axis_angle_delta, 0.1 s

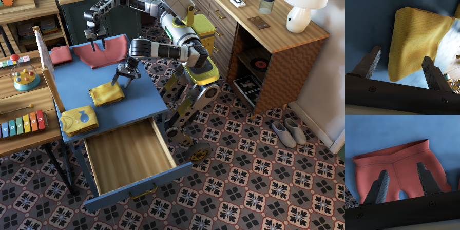R 463 -249 912, 0 0 -100, 100 4 0, 50. L 417 16 830, 57 3 -82, 82 4 57, 73. Base. Camera 569 1227 1949, -24 -61 -76, -93 36 0

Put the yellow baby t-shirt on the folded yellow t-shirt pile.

right position: 0.0 0.0 0.0
left position: 0.5 0.0 -0.9
base: 0.0 0.0 0.0
